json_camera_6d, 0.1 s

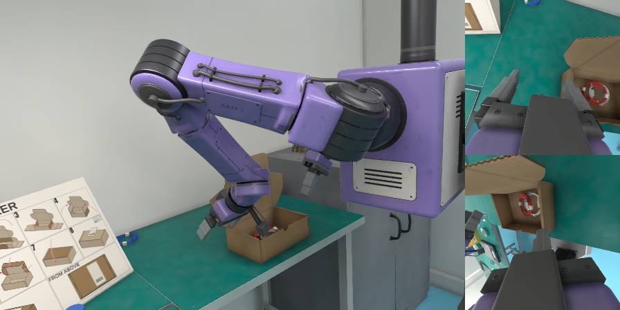R 231 115 1137, -40 92 -5, 62 31 72, 0. L -40 190 952, -41 61 68, 74 -22 64, 92. Base. Camera 504, -9 -97 -21
{"right": {"position": [0.231, 0.115, 1.137], "rotation": [-0.677, -0.255, 0.690, 0.619, 0.310, 0.721], "gripper": 0.000}, "left": {"position": [-0.040, 0.190, 0.952], "rotation": [-0.539, -0.760, 0.364, 0.737, -0.217, 0.640], "gripper": 0.092}, "base": [0.000, 0.000, 0.000]}

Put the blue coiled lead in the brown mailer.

{"right": {"position": [0.231, 0.115, 1.137], "rotation": [-0.677, -0.254, 0.691, 0.620, 0.310, 0.721], "gripper": 0.000}, "left": {"position": [-0.093, 0.200, 0.953], "rotation": [-0.536, -0.766, 0.355, 0.732, -0.212, 0.648], "gripper": 0.092}, "base": [0.000, 0.000, 0.000]}
